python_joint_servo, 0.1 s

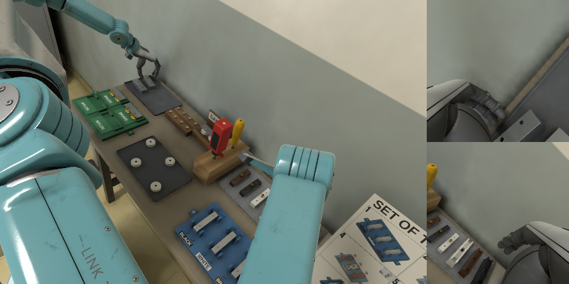R joints 118 101 -113 124 69 -58 29, 405 -440 264, 0 0 -100, 100 0 0, 96, tips 15 -12 123, 21 106 124, 4 106 125. L joints 75 51 -103 70 65 -23 32, 583 365 49, 0 0 -100, -99 14 0, 42, tips 15 -18 125, 24 -75 126, 6 -76 125. Torso joints 338. Base. Camera 42 -502 706, 56 44 -71, 73 -66 17
right.servo_j([2.065, 1.754, -1.980, 2.157, 1.205, -1.004, 0.499])
right.gripper.move(0.096)
right.move_thumb(0.015, -0.012, 0.123)
right.move_index(0.021, 0.106, 0.124)
right.move_middle(0.004, 0.106, 0.125)
left.servo_j([1.305, 0.882, -1.801, 1.220, 1.131, -0.404, 0.551])
left.gripper.move(0.042)
left.move_thumb(0.015, -0.018, 0.125)
left.move_index(0.024, -0.075, 0.126)
left.move_middle(0.006, -0.076, 0.125)
torso.move(0.338)
base.move(0.000, 0.000, 0.000)

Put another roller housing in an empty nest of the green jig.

left.servo_j([1.302, 0.879, -1.799, 1.219, 1.123, -0.404, 0.556])
left.move_thumb(0.015, -0.019, 0.125)
left.move_index(0.024, -0.076, 0.126)
